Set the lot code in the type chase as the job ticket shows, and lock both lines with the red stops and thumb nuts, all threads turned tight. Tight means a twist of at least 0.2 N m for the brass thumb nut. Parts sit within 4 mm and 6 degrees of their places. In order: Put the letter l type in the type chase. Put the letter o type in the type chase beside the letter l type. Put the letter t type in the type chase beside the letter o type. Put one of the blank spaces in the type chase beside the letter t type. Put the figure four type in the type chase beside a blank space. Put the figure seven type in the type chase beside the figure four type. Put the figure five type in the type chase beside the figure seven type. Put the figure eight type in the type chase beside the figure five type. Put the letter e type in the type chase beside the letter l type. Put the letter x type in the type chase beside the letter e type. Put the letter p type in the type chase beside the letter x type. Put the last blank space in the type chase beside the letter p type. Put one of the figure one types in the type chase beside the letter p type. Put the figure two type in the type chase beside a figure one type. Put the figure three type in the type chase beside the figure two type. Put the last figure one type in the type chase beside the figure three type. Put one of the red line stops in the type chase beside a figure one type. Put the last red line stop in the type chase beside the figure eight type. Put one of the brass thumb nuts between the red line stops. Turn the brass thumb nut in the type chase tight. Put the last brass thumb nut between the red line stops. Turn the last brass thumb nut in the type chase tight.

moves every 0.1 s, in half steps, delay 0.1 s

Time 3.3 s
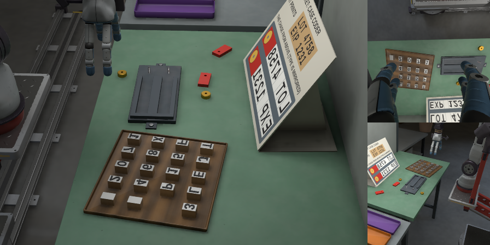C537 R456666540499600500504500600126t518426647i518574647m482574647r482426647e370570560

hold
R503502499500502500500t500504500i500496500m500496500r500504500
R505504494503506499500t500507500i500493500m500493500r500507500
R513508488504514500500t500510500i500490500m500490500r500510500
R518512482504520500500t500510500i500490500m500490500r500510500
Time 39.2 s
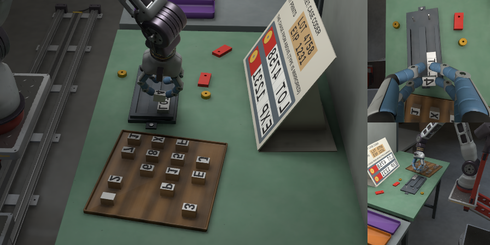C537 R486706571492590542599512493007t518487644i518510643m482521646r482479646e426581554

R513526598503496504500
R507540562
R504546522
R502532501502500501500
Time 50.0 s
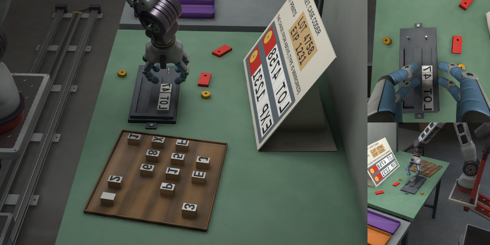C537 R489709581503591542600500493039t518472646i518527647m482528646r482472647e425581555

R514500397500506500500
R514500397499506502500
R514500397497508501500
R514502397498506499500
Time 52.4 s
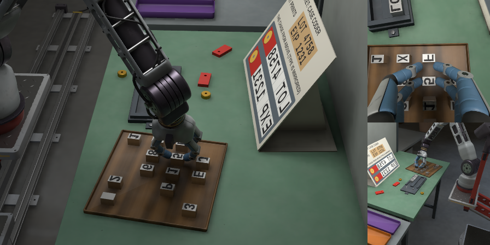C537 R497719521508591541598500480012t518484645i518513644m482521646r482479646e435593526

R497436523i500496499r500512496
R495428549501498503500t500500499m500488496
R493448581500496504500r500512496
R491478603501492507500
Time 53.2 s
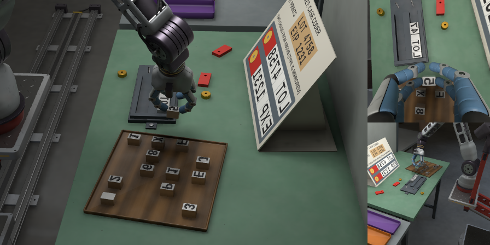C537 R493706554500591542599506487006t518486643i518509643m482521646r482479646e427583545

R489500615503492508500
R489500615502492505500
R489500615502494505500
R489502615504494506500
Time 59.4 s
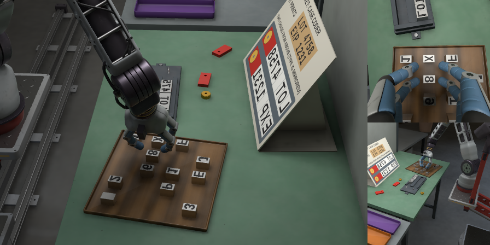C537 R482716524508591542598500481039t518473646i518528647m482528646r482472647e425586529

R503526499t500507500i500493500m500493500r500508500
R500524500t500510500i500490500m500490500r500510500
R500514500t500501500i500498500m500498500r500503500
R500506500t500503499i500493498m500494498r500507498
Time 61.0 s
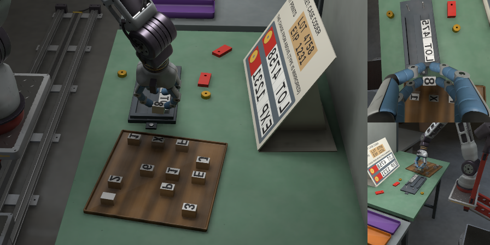C537 R485706556500591542599506487006t518487643i518509643m482522646r482480646e422580545

R511500606502494505500
R511498606502494505500
R510500606502494505500
R510500606502494505500
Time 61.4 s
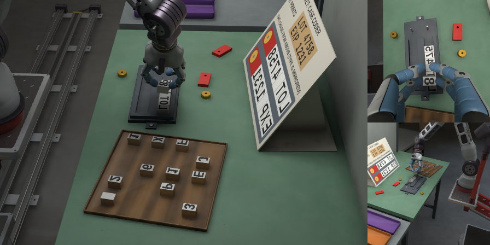C537 R487706581494591542599511492006t518487643i518509643m482522646r482480646e425581557

R510502604503494504500
R510516597504494504500
R508532582503496504500
R506542550501498503500
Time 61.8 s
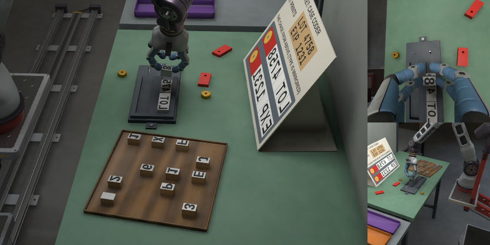C537 R489709601489590542599514496006t518487643i518509643m482522646r482480646e431584565

R502540519
R500528500
hold
hold
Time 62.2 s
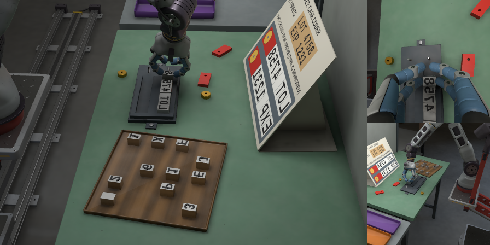C537 R489715603488590542599515496006t518487643i518509643m482522646r482480646e435587567

hold
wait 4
R497504501
R497506501
R500508500
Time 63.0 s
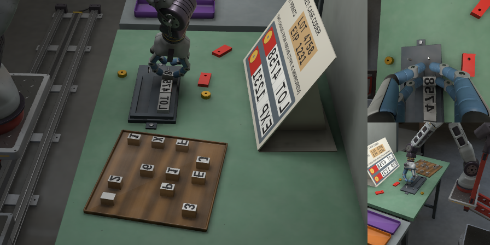C537 R488716603488590542599515496006t518487643i518509643m482522646r482480646e435587567

R503506499501500498500
R499508497501500489500
R495508497500500482500
R492508498498500481500
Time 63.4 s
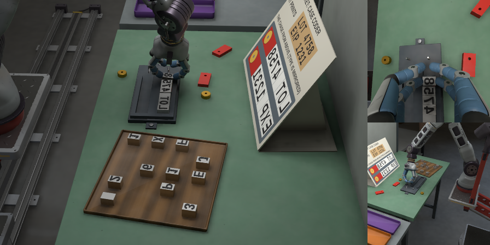C537 R488717603494590543600508496006t518487643i518509643m482521646r482480646e434586567

R493508496499500484500
R495504497499500488500
hold
hold
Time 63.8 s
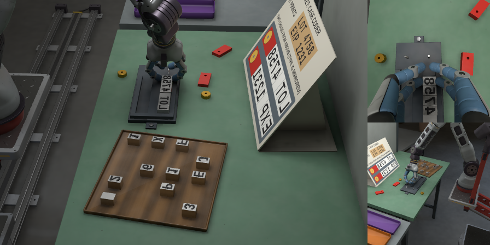C537 R487718602502591542600500496006t518487643i518509643m482521646r482480646e431585567

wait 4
Rt500499500i500501500r500512496
Rt500495502i500506502m500494498r500506498
Rt500489503i500514503m500502500r500497500
Rt500487503i500517503m500506500r500493500
Ri500513502m500506500r500493500
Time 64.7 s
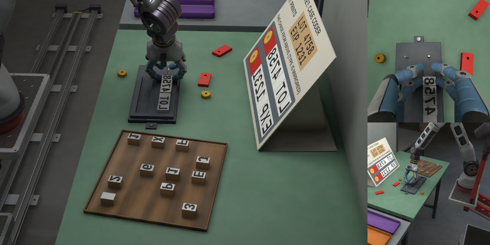C537 R487718602502591542600500496021t518480646i518517645m482523646r482478646e431585567

Rr500494500
Rr500497500
Rr500499500
R500494500
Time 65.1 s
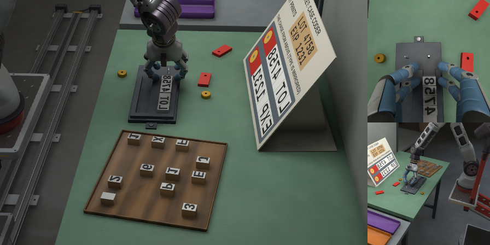C537 R487718602502591542600500496038t518473647i518527646m482528646r482472646e431585567

R498478499
R501462489
R509452460500502500500
R516458428500504500500
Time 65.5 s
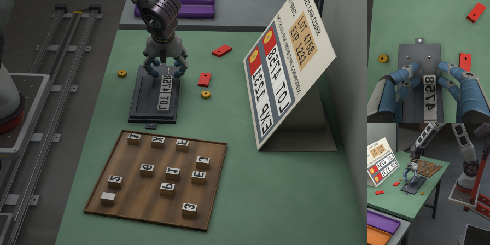C537 R488713601502591542600500496038t518473647i518527646m482528646r482472646e427582565

R521474405500504500500
R523492397500504500500
R524500394500504500500
R524500394498506499500
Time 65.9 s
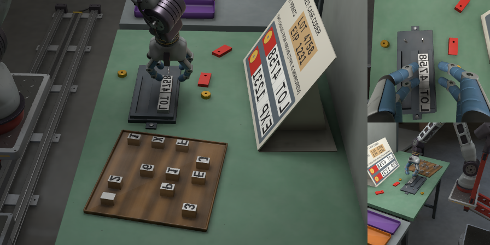C537 R492708581503590543600500493038t518473647i518527646m482528646r482472646e427582555

R523502393497506501500
R523500393
R524500394499504502500
R524500394500506500500
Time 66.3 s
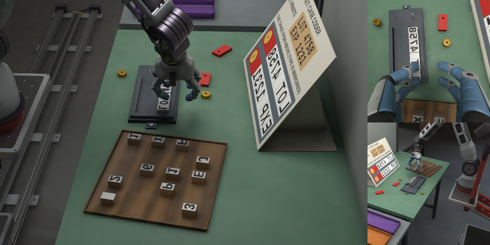C537 R497708559504591542599500490038t518473647i518527646m482528646r482472646e430584545

R524500394500506500500
R523500393498506499500
R523500393
R522500395500504500500
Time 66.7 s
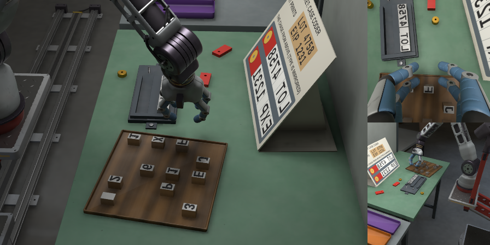C537 R502708537506591542599500485038t518473647i518527646m482528646r482472646e433589535

R524502394500506500500
R524504395498506499500
R522514399497506501500
R519524413
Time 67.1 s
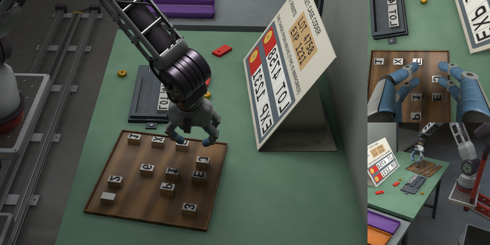C537 R507709515508591542598500482038t518473647i518527646m482528646r482472646e437595524

R514536446500502500500
R504538479
R501524498
R500508500
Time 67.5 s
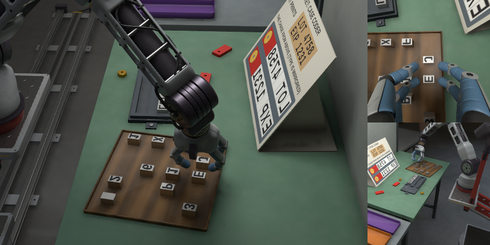C537 R509716505508590542598500481038t518473647i518527646m482528646r482472646e441601518

hold
hold
R500514500t500503500i500498500m500498500r500502500
R498526499t500506500i500495500m500495500r500506500
R498526499t500509500i500492500m500491500r500509500
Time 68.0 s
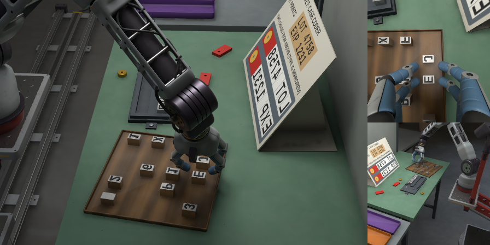C537 R509718505508591541598500481036t518474647i518526646m482527646r482473646e442602518

R500512500t500505500i500490500m500489500r500511500
R500504500t500505500i500496500m500496500r500505500
R500498500t500504500i500496500m500501500r500499500
R500482500t500503499i500498499m500495498r500506498
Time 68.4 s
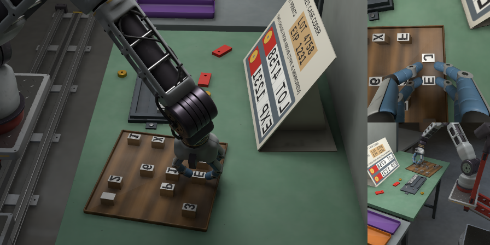C537 R509720505508591541598500481020t518482647i518518646m482522647r482479647e442602517

R498460504t500505497i500493497m500489496r500511496
R488436519t500507497i500489496m500485495r500515495
R478428540
R462446566500496496500t500503499r500514495
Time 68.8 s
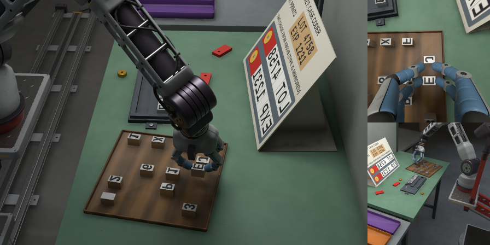C537 R508711508508591541598500480005t518489644i518510643m482521646r482480646e436595522

R451476585499492493500i500498499
R443494595499492493500
R442500598501492494500
R442500596501492494500
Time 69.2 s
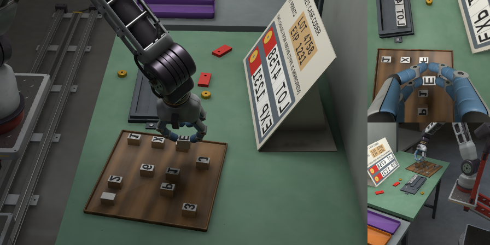C537 R497706525511591541599495485000t518490643i518506642m482521646r482480646e426585533

R442500596500492496500
R442500596498492495500
R442500596499494493500
R442500596501494494500
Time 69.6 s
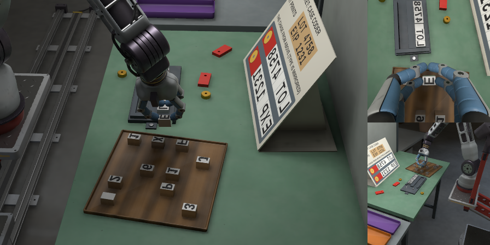C537 R485706545513590541599491490000t518490643i518506642m482521646r482480646e417578544

R442502596501492494500
R447514592500492496500
R453528579500494496500
R471542548
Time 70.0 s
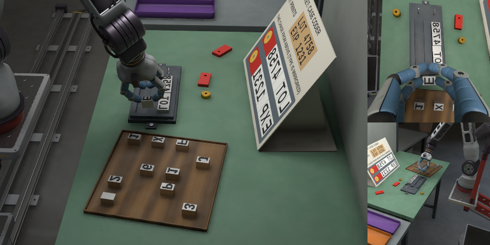C537 R474708565514590541599486495000t518490643i518506642m482521646r482480646e410575551

R487544518
R499530502
hold
hold
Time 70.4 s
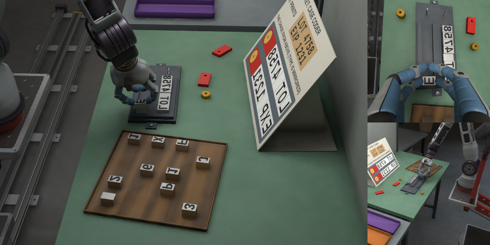C537 R471715569515590542599486496000t518490643i518506642m482521646r482480646e415577551

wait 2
R500500500
R500502500
R498506499
R498508499
R496508500
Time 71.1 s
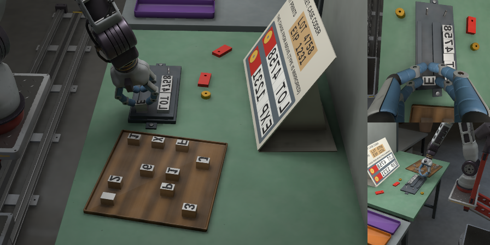C537 R471716569515590542599486496000t518490643i518506642m482521646r482480646e416577551

R498506499501498503500
R502506496499498511500
R507508495500500518500
R507510495500500518500
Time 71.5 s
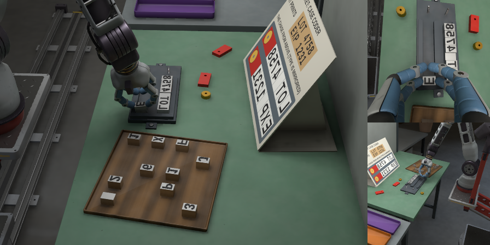C537 R471717568510590542599490497000t518490643i518506642m482521646r482480646e419578550

R506510496501500516500
R505506498
R503502499500500504500
hold
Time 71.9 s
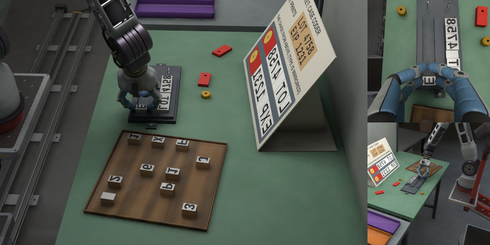C537 R472718568502591542600499496000t518490643i518506642m482521646r482480646e423580550

hold
R500500500
hold
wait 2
R500500500
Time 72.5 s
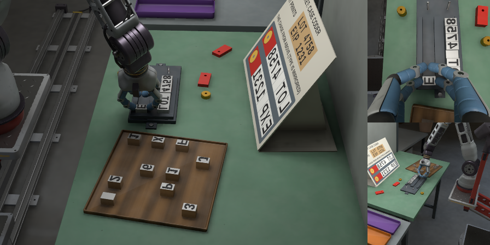C537 R472718568502591542600500496000t518490643i518506642m482521646r482480646e423580550

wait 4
Rt500498501i500503501m500489497r500511497
R501502498t500491502i500511503m500496499r500503499
Rt500485503i500518504m500504500r500495500
Rt500485502i500518503m500506500r500493500
Ri500513502m500507500r500493500
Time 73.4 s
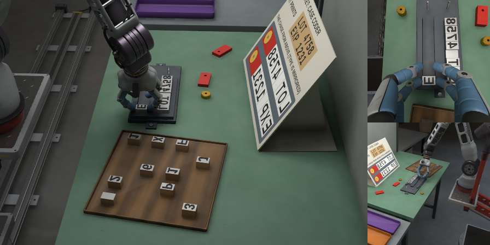C537 R472718568502591542600500497028t518477646i518521646m482523646r482476646e423580550

hold
Rm500502500r500499500
hold
R500488500
R500468500
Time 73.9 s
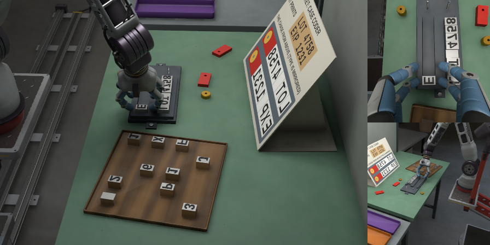C537 R472718568502591542600500497038t518473646i518528646m482528646r482472646e423580550

R509454478500504500500
R522452444500508500500
R533466416500512500500
R538484403500514500500
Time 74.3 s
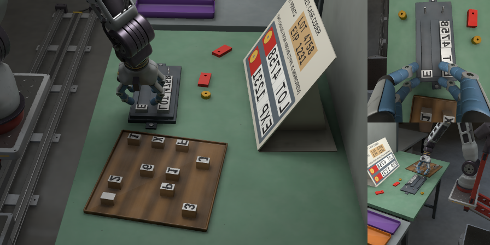C537 R475709560503591542600500493039t518473646i518528646m482528646r482473646e417578547

R541504397499516502500
R540514399500516500500
R532528424500512500500
R515540461
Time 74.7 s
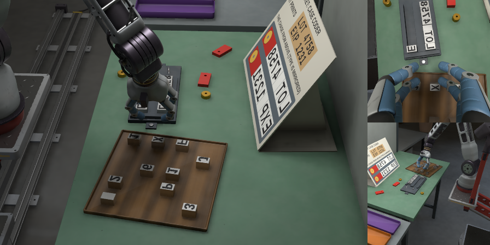C537 R483710542507591542599500483039t518473646i518528646m482528646r482473646e421581540

R504536488
R501518498
hold
R500500500
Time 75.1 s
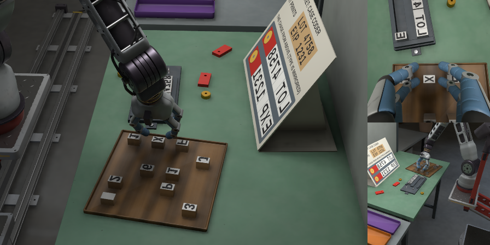C537 R485716537508591542598500481039t518473646i518528646m482528646r482473646e426585535

hold
R500508500t500503500i500497500m500497500r500503500
R502522501t500506500i500493500m500494500r500507500
R502528501t500510500i500490500m500490500r500510500
R502518501t500502500i500499500m500499500r500501500
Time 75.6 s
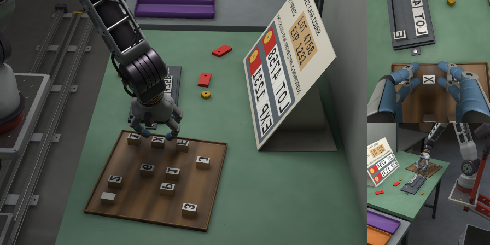C537 R485718537508591542598500481034t518475646i518525646m482525646r482475646e428585535

R499508502t500503499i500494498m500494498r500506498
Rt500505498i500491497m500489497r500511496
R500488500500502500500t500508498i500488496m500487496r500513496
R500468500t500506498
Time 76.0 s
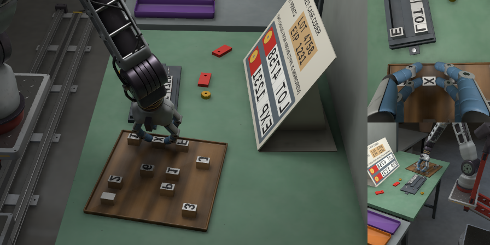C537 R485720537508591542598500481016t518483645i518516645m482521646r482479646e429586534

R495446513500500500500
R488430532499496497500
R478438561499492493500
R468464587498488490500t500499500
